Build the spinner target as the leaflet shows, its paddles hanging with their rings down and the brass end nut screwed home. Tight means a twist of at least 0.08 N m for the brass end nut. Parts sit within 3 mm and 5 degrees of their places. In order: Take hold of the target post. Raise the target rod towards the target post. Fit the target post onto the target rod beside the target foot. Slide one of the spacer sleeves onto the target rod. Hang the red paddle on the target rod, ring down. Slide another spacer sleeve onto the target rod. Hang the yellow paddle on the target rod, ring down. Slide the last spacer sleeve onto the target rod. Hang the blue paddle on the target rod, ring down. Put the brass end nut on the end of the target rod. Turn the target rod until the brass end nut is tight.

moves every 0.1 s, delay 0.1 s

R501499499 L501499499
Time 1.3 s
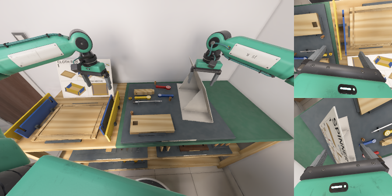C544 R576585368500600500403500522110e628541292 L436581356501600500403501523110e360540304

R501497499 L501497499
R500493499e498494502 L500492499e501493502
R500486498e499487502 L500486498e501486502
R500480498e499481501 L501480498e501480502
R501476498e498479501 L501475498e502477502
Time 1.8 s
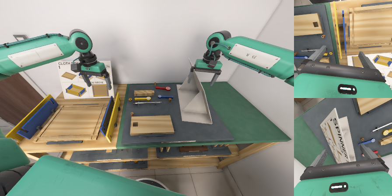C544 R576585368500600500403500522110e628542292 L436581356501600500403501523110e360541304

R501472499e498478502 L501472499e502477502
R501473499e498478502 L500474499e502477502
R500477499e498479502 L500477499e502478502
R500479499e498481502 L501479499e502479502
R500481499e499482502 L501481498e502481502
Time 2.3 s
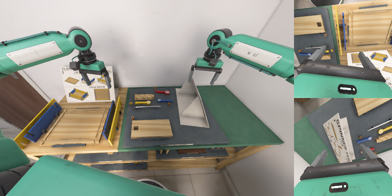C544 R576583368500600500403500522110e628541292 L437579356501600500403501523110e360540304

R501479498e499481501 L500479498e501480502
R501479498e499480501 L500478499e501479502
R501478498e499480502 L501478499e502478502
R500478499e498480502 L501478498e502478502
R500479499e498480502 L501478498e502479502
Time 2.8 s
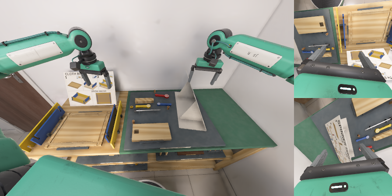C544 R576583368500600500403500522110e628541292 L436579356501600500403501523110e360540304

R500481499e499481502 L500480499e502480502
R501483498e499482501 L500483499e501480502
R501488498e500486501 L501488499e501484502
R501494498 L501494498e501492502
hold
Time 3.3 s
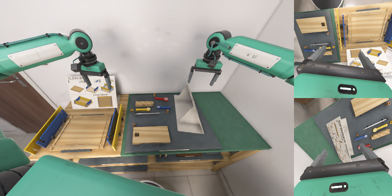C543 R576585368500600500403500522110e628542292 L436582356501600500403501523110e360541304

hold
hold
hold
hold
B499507505
B498519515
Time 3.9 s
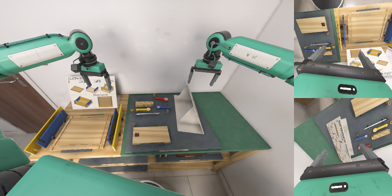C544 R576585368499600500403500522110e627541293 L436581356501600500403501523110e359541303

B497534525
B495545534
B493554540
B493558544
B493558544
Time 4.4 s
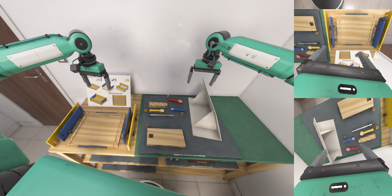C544 R576585368500600500403500522110e624541294 L436582355501600500403501522110e355541301

B493554541
B494545535
B496534527
B498521517
hold
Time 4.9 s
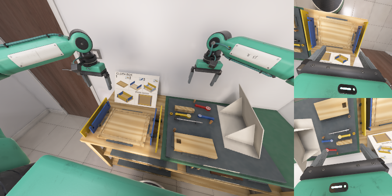C544 R577585368500600500403500522110e630542292 L438582355501600500403501523110e362540304

hold
hold
hold
hold
hold
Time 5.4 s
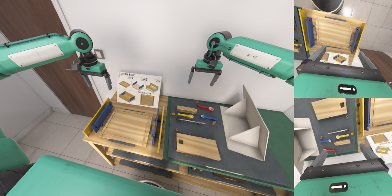C544 R576585368499600500403499522110e627541292 L436581356501600500403500523110e359541304

hold
hold
hold
hold
R503514504500509500460
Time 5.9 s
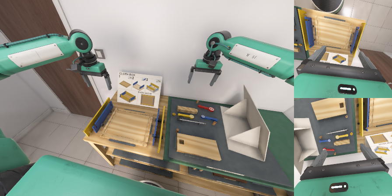C544 R576585368500600500403500522110e628541292 L436581356501600500403501523110e360541304

R505530510500518500460
R508541513500523500462
R509544514500526499500
R510546515500528499500
R510546514500528500500
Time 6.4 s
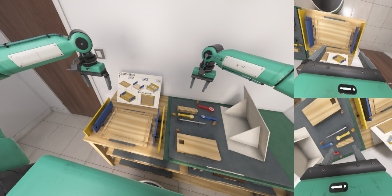C544 R580604375500600499418501557061e626551296 L436581356501600500403501523110e360541304

R510547514501527500500
R510547514501527500500
R510546514501527500500e489521510
R510547514501528499500
R510547514501528499500
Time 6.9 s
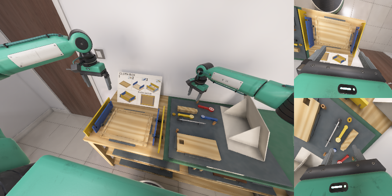C544 R585631383500600499459501591061e621563300 L436581355501600500403501523110e360541304

R509548513501527500500
R509547513501527500500
R509546513501527500500
R508541512501524500500
R506532509501519500500
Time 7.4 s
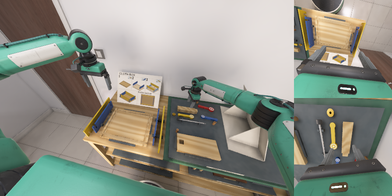C544 R590657391500600499510501600061e611578305 L436581355501600500403501523110e360541304

R503517505501510500500
R501504500501503500500
hold
R501498498
R501499499
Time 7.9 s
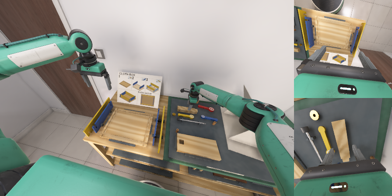C544 R591664394500600500523500597061e609581306 L436581355501600500403501523110e360541304

hold
hold
hold
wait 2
R500498498
hold
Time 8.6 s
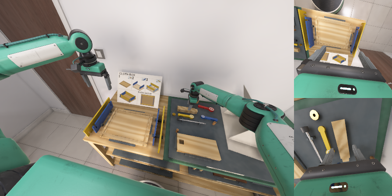C544 R591664394500600500523500597061e609581306 L436581355501600500403501523110e360541304

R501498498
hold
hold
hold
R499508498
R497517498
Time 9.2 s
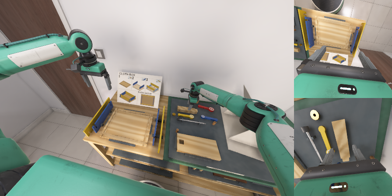C544 R591665394500600500523500597061e608582306 L436581355501600500403501523110e360541304

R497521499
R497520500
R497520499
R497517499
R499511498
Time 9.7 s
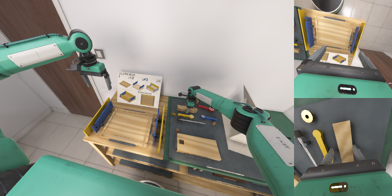C544 R590676394500600500523500597062e602588307 L436581355501600500403501523110e360541304

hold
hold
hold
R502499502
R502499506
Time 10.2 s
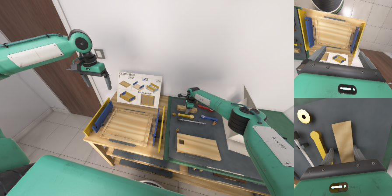C544 R590677395500600500523500597062e600589308 L436581355501600500403501523110e360541304

R501498504
hold
hold
hold
R501499498
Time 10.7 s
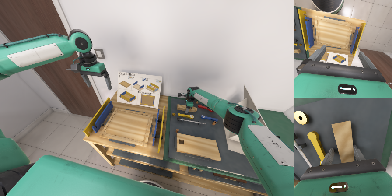C544 R590677396500600500523500597062e598590309 L436581355501600500403501523110e360540304

hold
hold
hold
R501499498501500500460 L501499498500500500460
R501499498501500500460 L501499498500500500460
R501498498500500500460 L501499499500500500460
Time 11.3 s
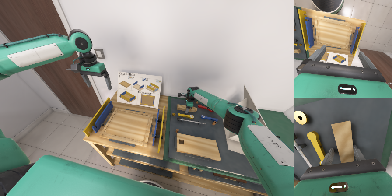C544 R590677396500600501523499597047e598590309 L436581355501600500403501523096e360541304

R500498498500500500460 L501499499500500500460
hold
hold
R500496498
R499481496501501502500
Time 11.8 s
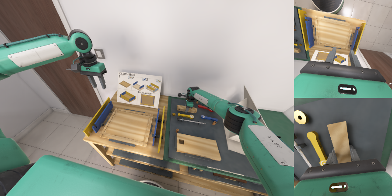C544 R590677396500600500523500597041e598590309 L436581355501600500403501523045e360541304

R498466493503502504500
R495460487508504510500
R490463480512506516500 L504500498501501500500
R488464477514506520500 L517509499501506500500
R486466477514506520500 L532520501500512500500
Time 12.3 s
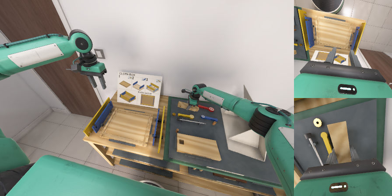C544 R586660390484598515530491595041e626581294 L438582356501600501403501524045e362540305

R487469478513507520500e541499459 L543528504500515501500
R488470478513508521500 L549531505500517500500
R488470477514508521500 L551532504500518500500e537498536
R489471475514508520500 L550531503501518500500e538500534
R489472474513508520500 L550530502501518499500e542503533
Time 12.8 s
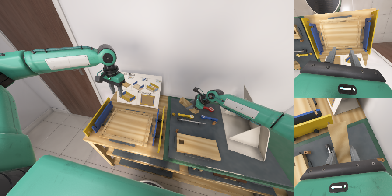C544 R579644378455578542548482586041e645582271 L462598358500600500415500552045e379540323

R490474474512508521500 L550531503500518499500
R491476475512509521500 L550532504500518500500
R491479474512509520500 L550532504501518500500
R492482472511510520500 L549531504501518499500e548514524
R491484471510510520500e509502471 L548530504500517499500e550515522
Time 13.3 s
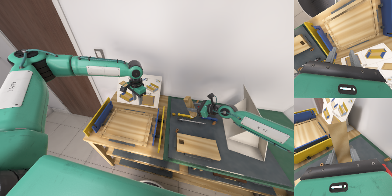C544 R574632365440545566568486571041e654586248 L490616361500600500438500578045e404545339

R491489473508509517500e507489484 L542526503500515499500e543515515
R493494477507509514500e505491490 L536523503501513499500
R492496477506510512500e502502489 L533521504501512500500
R491501472505514513500 L539525504501514500500
R490506468505518513500 L546529504501516499500
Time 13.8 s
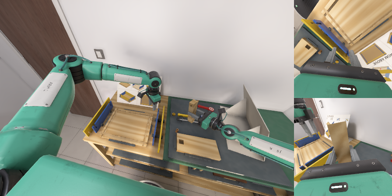C544 R571628351446518582583499555041e657584240 L512631364500600500461500592045e427554346

R490511467505521510500 L549531504500517499500
R489514469504523506500 L549531504500518500500e554523501
R487515472503525502500 L549531505501518500500
R486514474503525499500 L549531506501518499500
R485511477504524497500e472545523 L548531505500517499500
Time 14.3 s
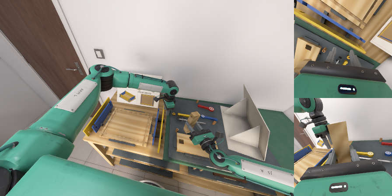C544 R565635334484507598598507516041e650601243 L540648367500600500493500600045e456567346

R485510479504524496500 L546531505501517500500
R486512481504521496500 L542527505501515500500
R488516485504516496500 L534522504501512499500
R493515492503509497500 L518511502501507499500
R496512497 L504502500
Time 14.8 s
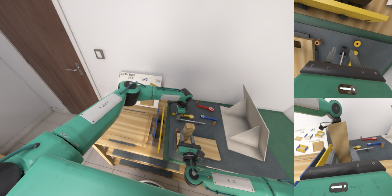C544 R559644324520500598598500480041e634623250 L562664369500600499521501598045e480581337

R498507500
R498503500 L498499500
R499501500 L499499500
hold
hold
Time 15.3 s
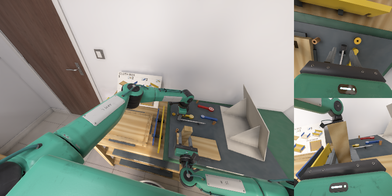C544 R559648324521500598598500479041e633624250 L563664369500600500521500598045e480581337

hold
hold
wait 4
R498499500 L497498499
hold
hold
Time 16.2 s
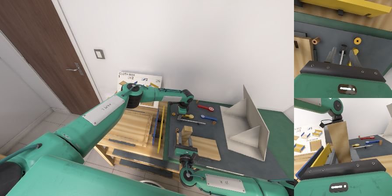C544 R558648324521500598598500479041e633624250 L562663370500600500521500598045e479580337

hold
R499501501490500502500e504493504
R499503502480499505500
R499503502477498506500
R499504501476499506500
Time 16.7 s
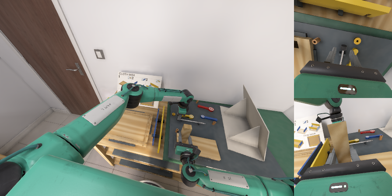C544 R559649325519524595598501480041e636621251 L562664369500600500521500598045e479580337

R500504500476499505500
R499503500477498505500
R499503500477498506500e508481513
R499503498478499506500
R499501498486499503500
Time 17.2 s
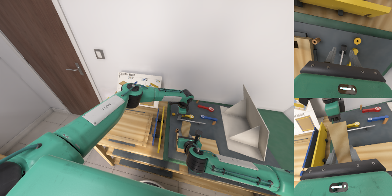C544 R559651325512564576598503481041e640612256 L562663369500600500521500598045e479580337

hold
hold
hold
hold
hold
R499502499
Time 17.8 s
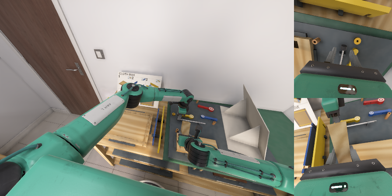C544 R559651325511567573598503482041e640611257 L562663369500600500521500598045e479580337

R499504499
R500505499
R499505499
R499504499
R499504499
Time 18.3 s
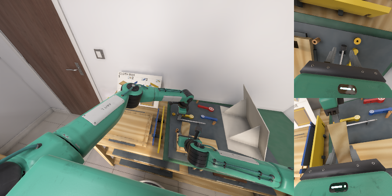C544 R559654325511567573598503482041e640612256 L562663369500600500521500598045e479580337

R499504499
R499504499
R499506499
R499499499
hold
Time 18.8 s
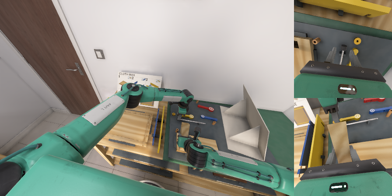C543 R559656326512567573598503482041e640612256 L562663370500600500521500598045e480580337

hold
hold
hold
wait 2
R500497500
R501495500
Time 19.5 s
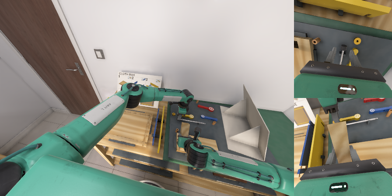C544 R559655325511567573598503482041e640612256 L562663369500600500521500598045e479580337

R502495500
R501498500
R499502499
R499505499
R499505499
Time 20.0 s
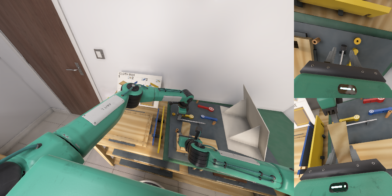C544 R560655325511567573598503482041e640612255 L562663369500600500521500598045e479580337

R499505499
R499507499
R499499499
hold
hold
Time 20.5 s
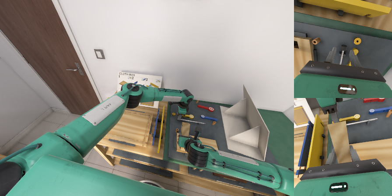C544 R560655326511567573598503482041e640612255 L562664369500600500521500598045e480580337

hold
hold
hold
R499492499504501499500
R499485499509501498500
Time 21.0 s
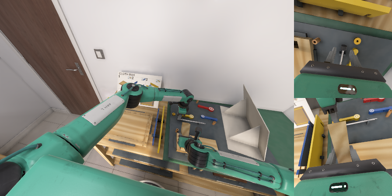C544 R560654326512565575598503481041e640612255 L562663369500600500521500598045e479580337

R498486499515501496500
R499491500519501495500
R499493500521501494500
R499493499522501494500
R498493498522502494500
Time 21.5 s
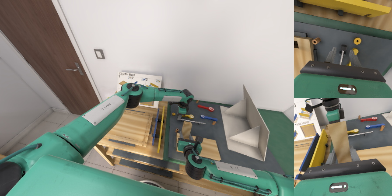C544 R560649326518535592598501480041e638618251 L562663369500600500521500598045e479580337

R498494497522502494500
R498496497521501494500e492511499
R498497497520501495500e492509501
R498497498513501497500
R498498499504500499500
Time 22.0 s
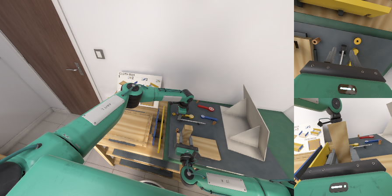C544 R560648325522499598598499478041e633624250 L562663370500600500521500598045e479580337

hold
hold
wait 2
R498500499501500500500
R498502499502500500500
R498504499
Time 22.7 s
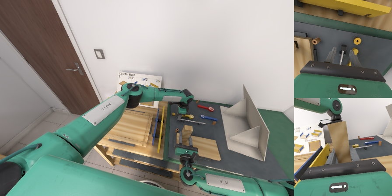C544 R559648325522498598598500478041e633625250 L562663369500600500521500598045e479580337

R499504499
R499504499
R499505499
R499505499
R499505499
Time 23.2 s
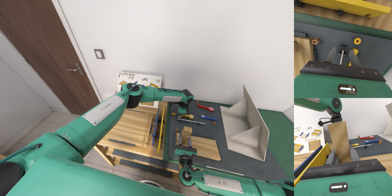C544 R559651325522497598598500478041e632626249 L562663369500600500521500598045e479580337

R499504499
R499504499
R498505499
R498505499
R499505499
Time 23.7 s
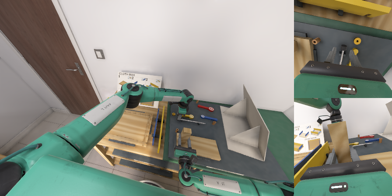C543 R559654325522497598598500478041e631627249 L562663369500600500521500598045e479580337

R499503499
hold
hold
L499512501
L499525503
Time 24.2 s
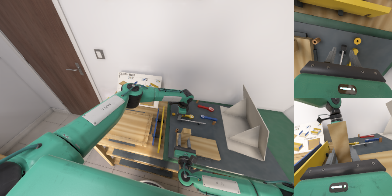C543 R559655325522497598598500478041e631627249 L562664370500600500521500598045e480582337

L499529502
L499525500
L499514499
hold
hold
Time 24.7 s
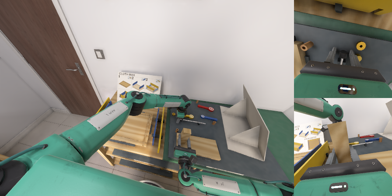C543 R559655325522497598598500478041e631627249 L562676371500600500521500598045e483589333

hold
L499499499500500500460
L499499499500500500460
L499499499500500500462
hold
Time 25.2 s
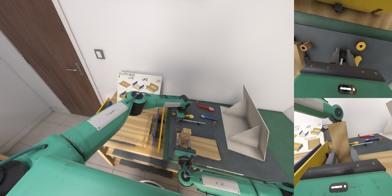C543 R559655325522497598598500478041e631627249 L562676371500600500521500598023e483589333

L499494500
L498484500
L497473499e491482508
L496464498500500499500e489476512
L485464495500499499500
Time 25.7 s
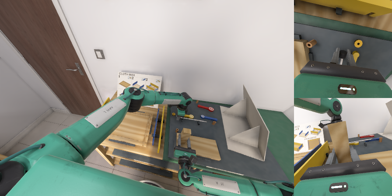C543 R559655325522497598598500478041e631627249 L562666370500600500521500598023e479582337

L466470488500498499500
L452476483
L448481481499499499500e442479516
L447483481499499499500e446480512
L447484480
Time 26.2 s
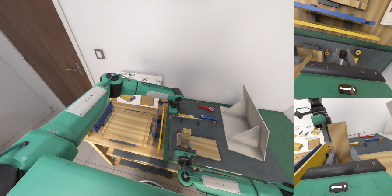C543 R560655325522497598598500478041e632627249 L539653362502600501519498598023e451569347

L446485479500499500500
L447485479
L447487478e450486497
L447488477499501501500
L447489475
